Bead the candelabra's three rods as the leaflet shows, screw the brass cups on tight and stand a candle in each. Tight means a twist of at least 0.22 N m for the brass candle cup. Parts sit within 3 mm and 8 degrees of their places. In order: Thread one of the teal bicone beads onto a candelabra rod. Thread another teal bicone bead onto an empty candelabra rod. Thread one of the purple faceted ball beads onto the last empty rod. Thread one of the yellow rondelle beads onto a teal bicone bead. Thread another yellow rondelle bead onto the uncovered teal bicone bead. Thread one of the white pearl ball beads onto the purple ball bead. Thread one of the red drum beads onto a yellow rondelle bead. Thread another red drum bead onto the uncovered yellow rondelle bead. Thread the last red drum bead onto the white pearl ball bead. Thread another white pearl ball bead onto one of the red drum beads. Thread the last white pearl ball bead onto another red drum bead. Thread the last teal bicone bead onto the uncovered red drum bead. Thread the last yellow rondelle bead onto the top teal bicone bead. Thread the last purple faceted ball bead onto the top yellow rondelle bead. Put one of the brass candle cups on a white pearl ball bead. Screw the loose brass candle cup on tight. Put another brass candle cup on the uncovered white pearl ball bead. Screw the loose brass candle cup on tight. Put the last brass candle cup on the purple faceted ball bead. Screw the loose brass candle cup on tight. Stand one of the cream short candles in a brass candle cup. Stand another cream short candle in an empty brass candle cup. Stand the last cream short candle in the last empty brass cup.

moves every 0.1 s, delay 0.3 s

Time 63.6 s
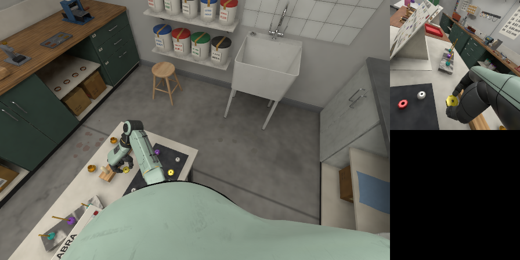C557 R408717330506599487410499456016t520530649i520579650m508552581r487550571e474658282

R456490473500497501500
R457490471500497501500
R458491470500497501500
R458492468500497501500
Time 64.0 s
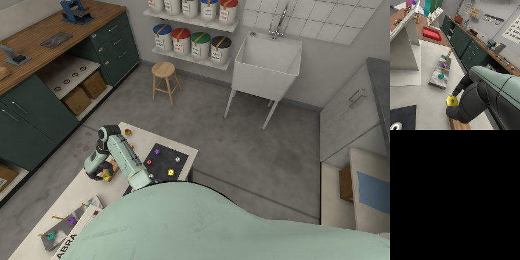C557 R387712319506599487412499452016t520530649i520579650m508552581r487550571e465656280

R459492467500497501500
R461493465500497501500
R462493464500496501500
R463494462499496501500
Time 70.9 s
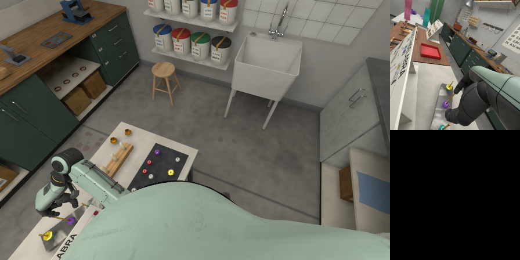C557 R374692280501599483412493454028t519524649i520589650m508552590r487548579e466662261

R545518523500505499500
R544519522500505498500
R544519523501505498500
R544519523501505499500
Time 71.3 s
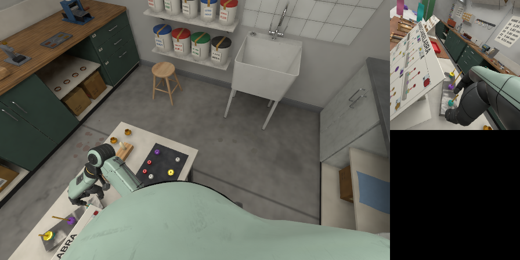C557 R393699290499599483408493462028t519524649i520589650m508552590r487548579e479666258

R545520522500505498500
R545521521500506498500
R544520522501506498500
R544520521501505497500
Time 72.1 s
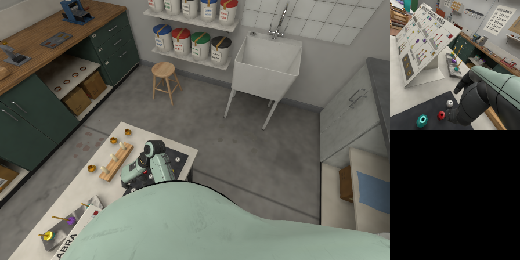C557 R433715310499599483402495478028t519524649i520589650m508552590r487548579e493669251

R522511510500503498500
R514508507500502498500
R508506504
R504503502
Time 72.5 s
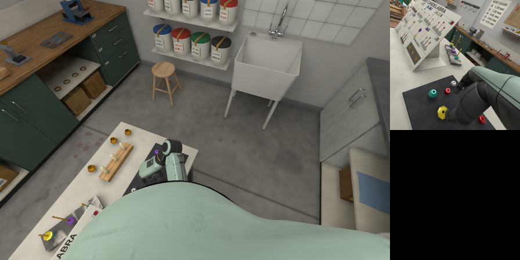C557 R448722316501599484401498486028t519524649i520589650m508552590r487548579e495669251

hold
hold
hold
hold
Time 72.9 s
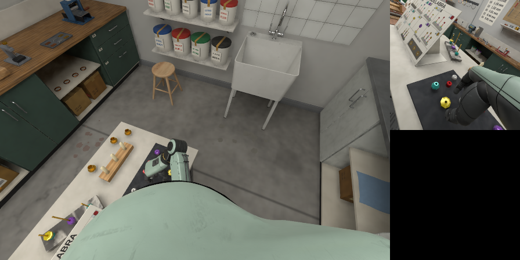C557 R453725318502599484401500488028t519524649i520589650m508552590r487548579e495669252

R497504497
R494508494
R494514493
R495519495
R498520497
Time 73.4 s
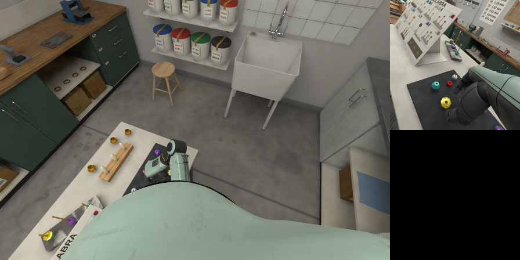C557 R452726318502599484401500488028t519524649i520589650m508552590r487548579e495669251

R500517499501501500500
R500512500
R500508499
R500504500
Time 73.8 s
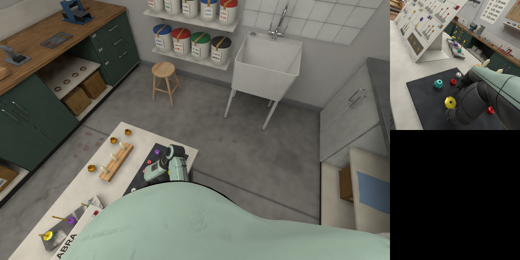C557 R450734316502599484401500488028t519524649i520589650m508552590r487548579e495669250

hold
hold
Rt500505500i500497500
Rt500506500i500496500
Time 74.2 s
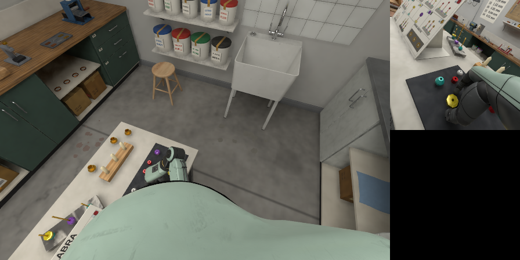C557 R450737316502599485401500488028t519524649i520589650m508552590r487548579e495669250

Rt500506500i500496500
Rt500505500i500496500
Rt500505500i500496500
Rt500505500i500496500
Rt500505500i500495500
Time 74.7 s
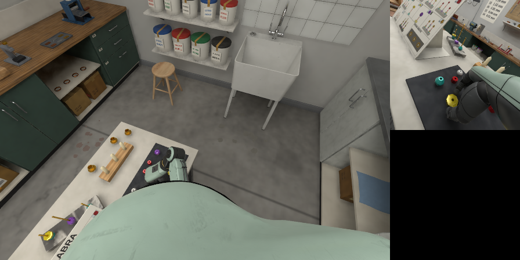C557 R450737316502599485401500488020t519529649i520585650m508552590r487548579e495669250

Rt500502499i500498500
Rt500505498i500495499m500500497r500500498
Rm500500496r500500496
Rt501507499i501494499m500500496
Rm500500496r500500496
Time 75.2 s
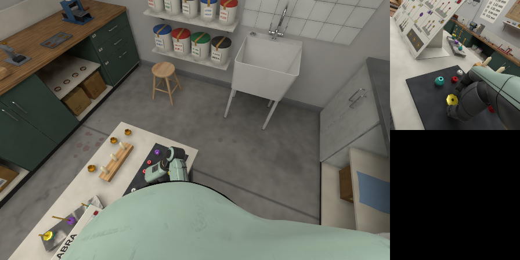C557 R450737316502599485401500488016t519533649i520583650m508552590r487548579e495669250

Rm500500496r500500497
Rt500506499m500500496r500501497
hold
R500496500
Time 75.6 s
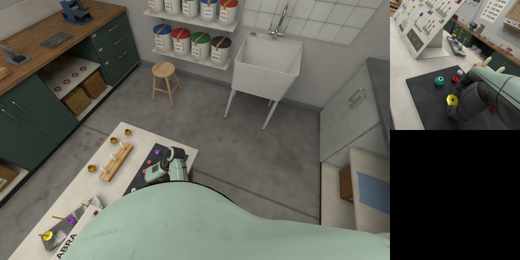C557 R450737316502599485401500488015t519533649i520582650m508553585r487549575e495669250

R500489500
R497482499500499500500
R491478497499498500500
R481476495499496500500
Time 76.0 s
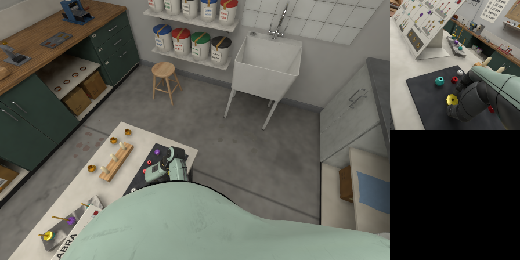C557 R450737316502599485401500488015t519533649i520582650m508553581r487549572e495669250

R470476494500494500500t501506499m500500499r500501499
R461477492500493500500
R457478490499493501500
R454479489499494501500
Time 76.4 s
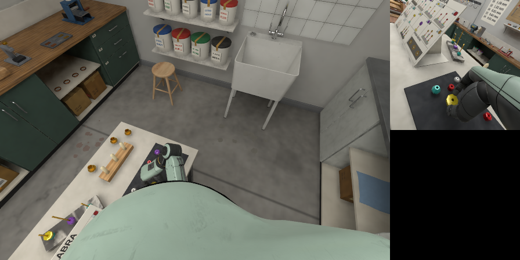C557 R444726314503599485401500484015t519533649i520582650m508553581r487550572e494669251

R453482488500494501500
R452483489500493501500
R452484489499494501500
R451485489499494501500
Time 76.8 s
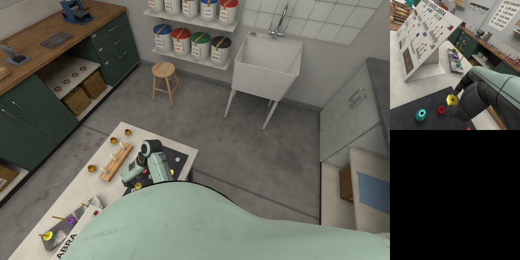C557 R428717310505599485403501475015t519533649i520582650m508553580r487550571e490668254

R451487488500493501500
R452488488500493501500
R452489489499494501500
R455490490500494502500
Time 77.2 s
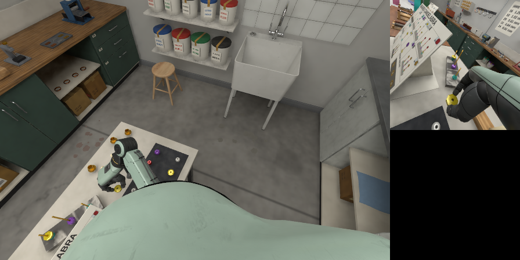C557 R403710304507599486407501463015t519534649i520582650m508553580r487550571e478665263

R459492491500494502500
R466495492500495501500
R473498494500495501500
R480500496500496501500
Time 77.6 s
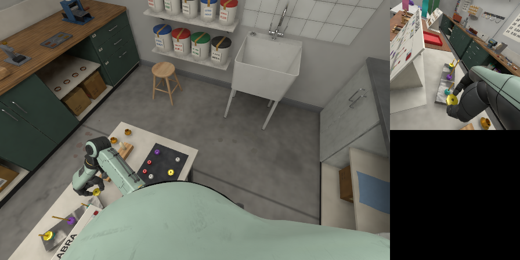C557 R385705300508599486411501455015t519534649i520582650m508553580r487550571e468661268

R488502498500498501500
R494502498
hold
hold
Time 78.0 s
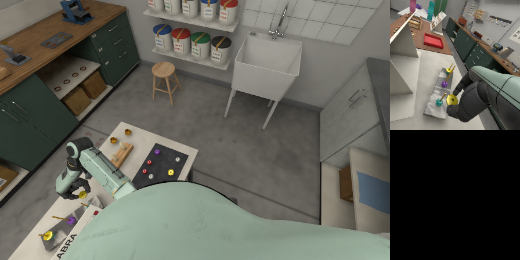C557 R373704297509599487415500448015t519534649i520582650m508553580r487550571e458656272

hold
hold
hold
R501500493
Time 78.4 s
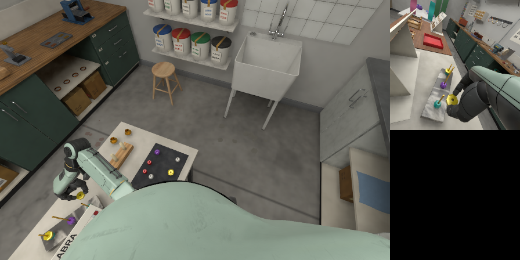C557 R371705296508599487415500448015t519534649i520582650m508553580r487550571e457656272

R502501486
R502505483
R501508484
R500508490
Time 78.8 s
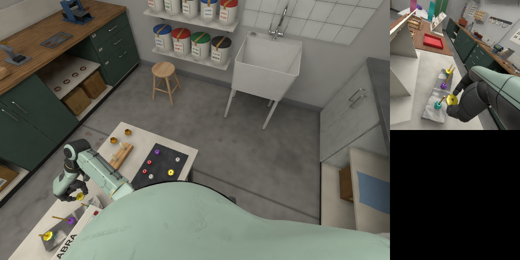C557 R371705294508599487415500448015t519534649i520582650m508553580r487550571e458657271

R500509497
R500508500
R501506500
R501507500
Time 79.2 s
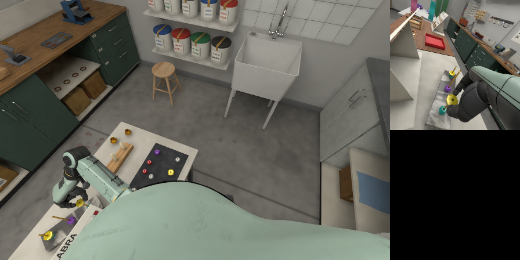C557 R371708289508599487415500448015t519534649i520582650m508553580r487550571e460659267

R500509500
R500515500
R500520500
R500522500
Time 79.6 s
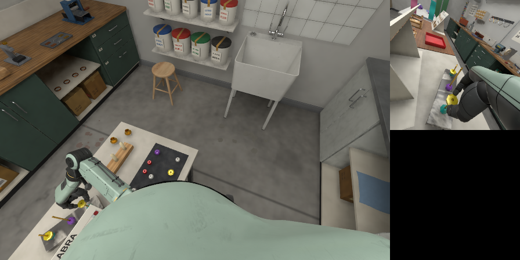C557 R372712289508599487415500448015t519534649i520582650m508553580r487550571e460659267

R500521500
R500516500
R500510500500500500500t501504499i500496499
Rt500501500i500499500
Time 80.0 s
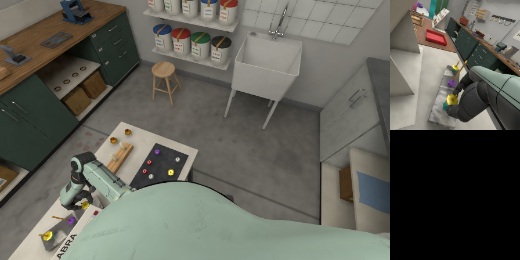C557 R372721289508599486415500448015t519534649i520582650m508553580r487550571e460659267

Rt500499500i500501500
R501500500
Rt500499500i500501500
Rt500499500i500501500
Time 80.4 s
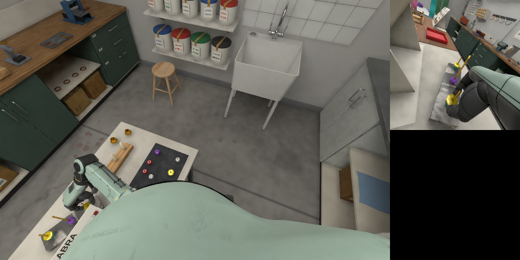C557 R371724289508599486415500447016t519533649i520583650m508553580r487550571e459658267

Rt500497500i500503500
Rt500493500i500504500m500500503r500499502
Rt500495500m500500506r500498505
Ri499500500m500500507r500499506
Rm500500506r500499505
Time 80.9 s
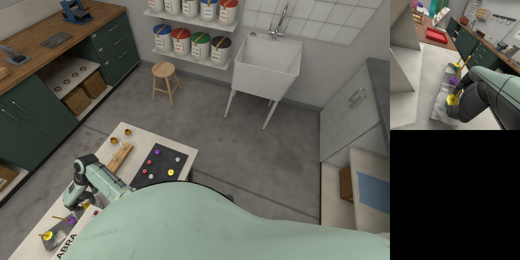C557 R372725289508599486415500448019t519531649i520585650m508553580r487550571e460658267

Rm500500503r500500503
Rm500500502r500500502
hold
hold
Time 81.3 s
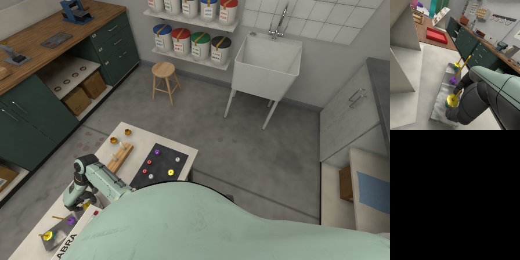C557 R372725289508599486415500448024t519526649i519588650m508552587r487549577e460658267

R500493500i500499500
R500484500t500501500i500498500
R500476500
R500470500
R501467500
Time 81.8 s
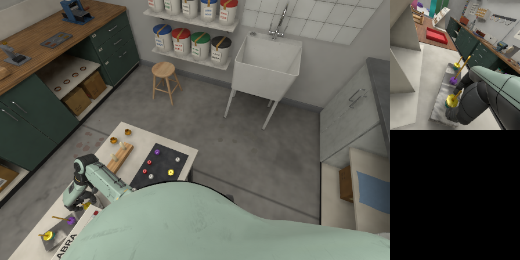C557 R372723289508599486415500448024t519526649i519587650m508552589r487549579e460659267

R502468500
R508476502498499499500
R515484505497499499500
R524494508497500499500
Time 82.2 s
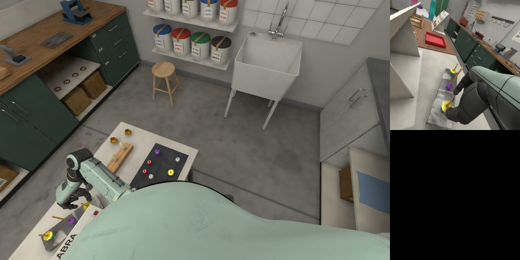C557 R372711289508599487415500448023t519527649i519586651m508552589r487549579e460659267

R531502511496500499500
R538511514496500498500
R541516517497501498500
R542520519498501498500
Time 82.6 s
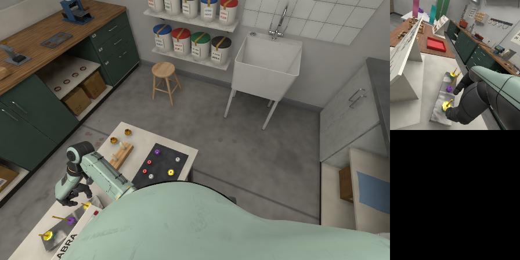C557 R380703291509598483415499447023t519527649i519586651m508552589r487549579e465661267

R540521521498501498500
R539522522498502498500
R537522522499502498500
R533521520500502498500
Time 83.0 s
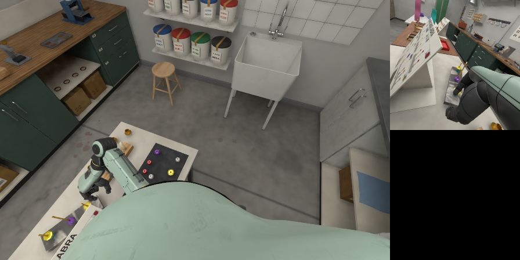C557 R396709298510597479414498448023t519527649i519586651m508552589r487549579e472663267

R528518518501503498500
R522514515
R516510512501502499500
R510507509
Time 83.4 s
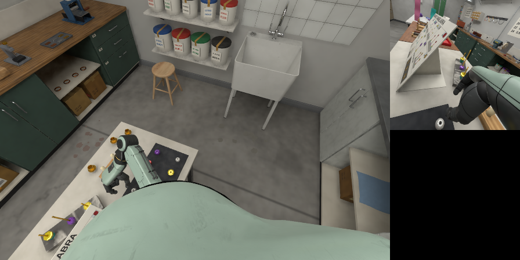C557 R412719307511597476413498451023t519527649i519586651m508552589r487549579e478664268

R507505506500501499500
hold
hold
hold
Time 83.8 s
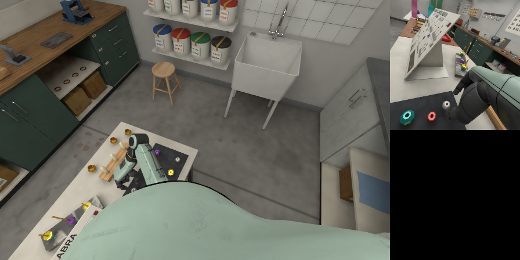C557 R420724313511597477411499454023t519527649i519586651m508552589r487549579e480664270

hold
hold
R498504496
R496509492
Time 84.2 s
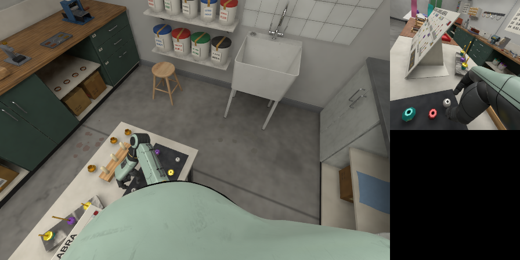C557 R421724313512597477411500455023t519527649i519586651m508552589r487549579e480664270

R497515491
R497519494
R499520496
R500518499
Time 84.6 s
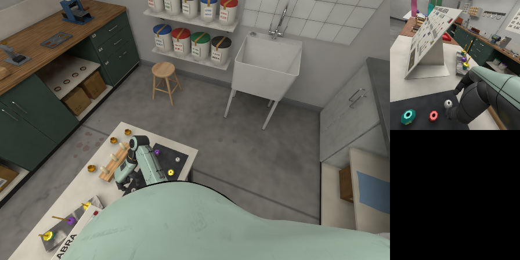C557 R420727311512596477411500455023t519527649i519586651m508552589r487549579e480664269

R500513501
R500507501
R500503500
hold
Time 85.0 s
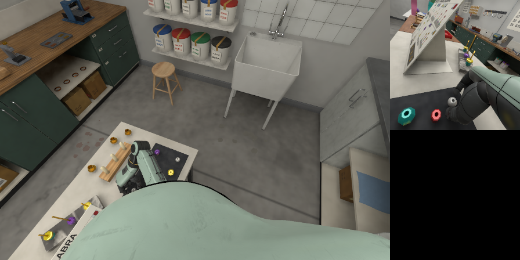C557 R420736310512596476411500455023t519527649i519586651m508552589r487549579e480664269

hold
R500500500t500504500i501494500
Rt500506500i501492500
Rt500506500i501492500
Rt500506500i501493500
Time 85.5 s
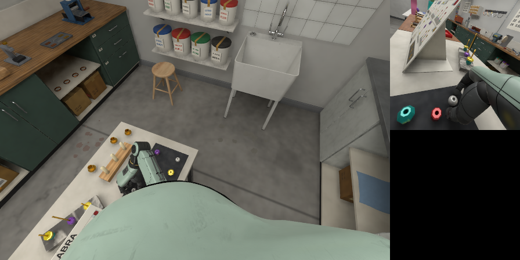C557 R419737310512597477411500455023t519527649i519586651m508552589r487549579e480664269

Rt500505500i501493500
Rt500501499i500497499
Rt500504498i500494498m500500499r500500499
Rt501506498i501494498m500500496r500500496
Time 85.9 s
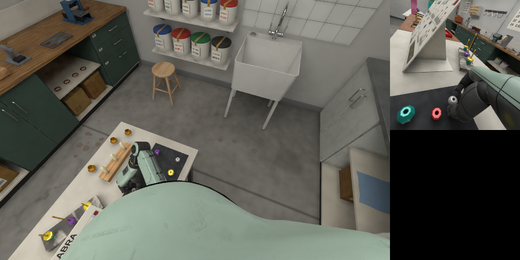C557 R419737310512597477411500455012t519534649i521577651m508552589r487549579e480664269

hold
Rm500500496r500500496
Rm500500496r500500497
Rm500500496r500501497
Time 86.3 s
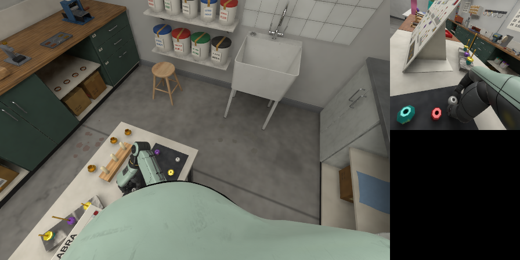C557 R419737310512597477411500455011t519534649i521575650m508552587r487549577e480664269

hold
R500496500
R500489500
R497482499
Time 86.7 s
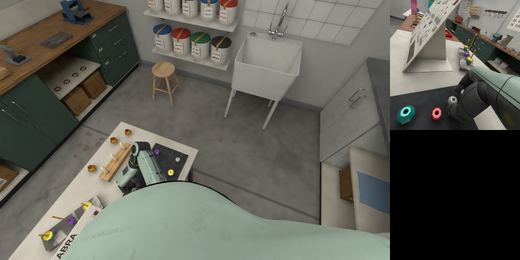C557 R419737310512597477411500455010t519534649i521575650m508552582r487549573e480664269

R492477497500500501500
R485474494500499502500
R476472491499497503500
R468471488498497503500
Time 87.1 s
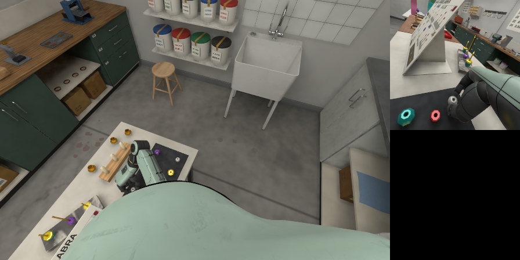C557 R419732310511597477411500455010t519534649i521575650m508552581r487550572e480664268

R464471486499497503500
R462471485499497503500
R461473484499497502500
R460474483499497502500
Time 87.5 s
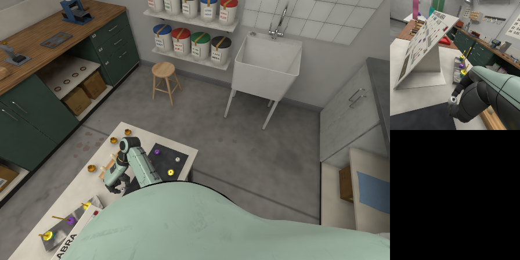C557 R407718305508597477413496452010t519534649i521575650m508552581r487550572e476663268

R460476482499497502500
R460476482499496501500
R460477482499496500500m500501499r500501499
R459478482500496499500
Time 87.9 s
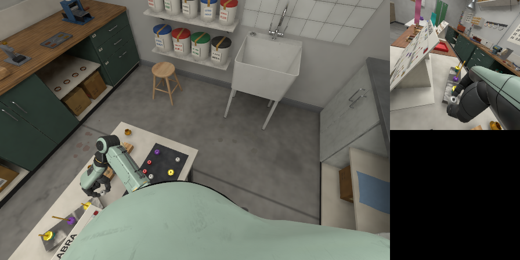C557 R389706298507597476415493447010t519534649i521575650m508552581r487550572e466660271

R460479481501495499500
R462481481501495499500
R466485483501496498500
R472489485501496498500
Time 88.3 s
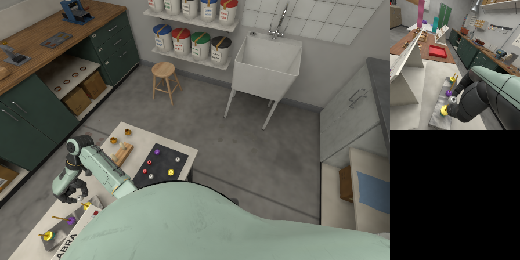C557 R371696289510597477419494441011t519534649i521575650m508553580r487551571e453653273

R477493488501496498500
R484497491501497499500
R491500495501498499500
R496502498
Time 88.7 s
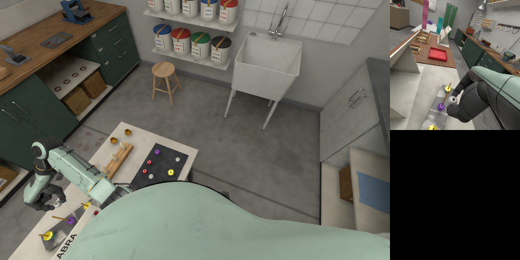C557 R358691283515597479423498436011t519534649i521575650m508553580r487551571e443647274

hold
hold
hold
hold
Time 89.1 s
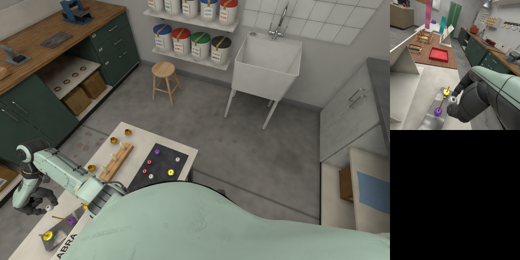C557 R353691280518597481425500433011t519534649i521575650m508553580r487551571e437643274

hold
R501500493
R503501486
R504505483
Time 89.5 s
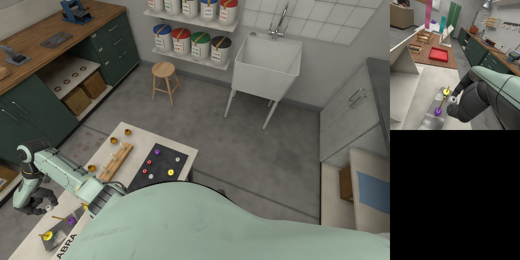C557 R353691280517597481425500434011t519534649i521575650m508553580r487551571e438644274

R503507485
R502509491
R500508498
R500507500
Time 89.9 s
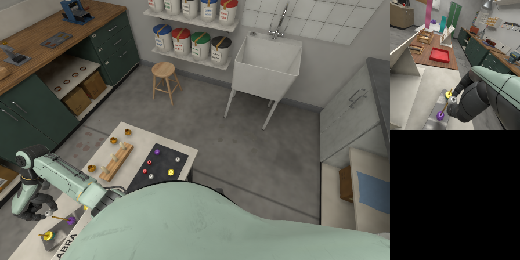C557 R354692275517597481425500434011t519534649i521575650m508553580r487551571e439646271

R500506500
R500507500
R500509500t502506499
R500514500
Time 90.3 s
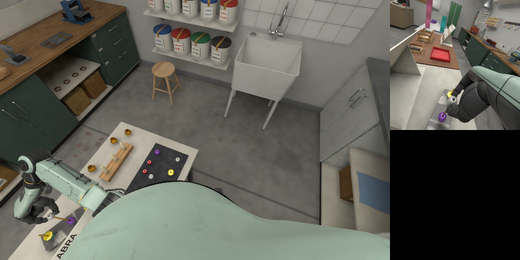C557 R354696273517597481425500434011t519534649i521575650m508553580r487551571e441647269

R501520500
R501526500
R501531500
R500533500
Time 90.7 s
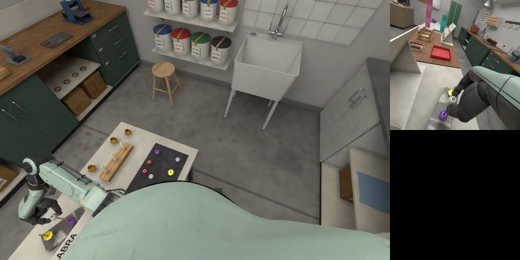C557 R354701273517597481425500433011t520534649i521575650m508553580r487551571e440647269

R500532500
R501527500
R501522500
R501516500
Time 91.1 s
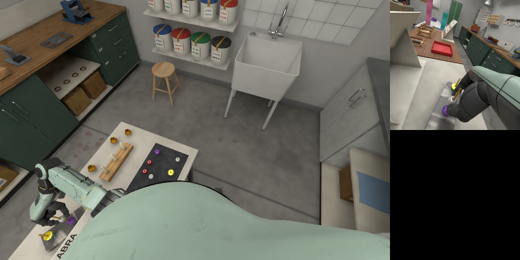C557 R354715273518596480425500433011t520535649i521575650m508553580r487551571e440647270

R501509500t501504499i500495499
R501504500t500501500i500498500
Rt500499500i500501500
hold
